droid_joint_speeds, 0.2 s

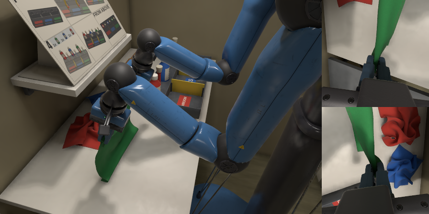R joints -26 7 115 -8 -106 -66, 479 -51 201, 30 0 -96, 95 -1 30, 9. L joints -5 2 121 -2 -106 -85, 480 184 201, 29 0 -96, -96 0 -29, 10. Torso joints 767. Base. Camera 213 625 704, 17 -77 -62, -97 -24 3

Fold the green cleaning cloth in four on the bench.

[0.01, 0.20, 0.13, -0.14, -0.09, -0.10, 0.92, -0.01, 0.19, 0.16, -0.05, -0.05, -0.03, 0.91, 0.000, 0.000, 0.000, 0.00]
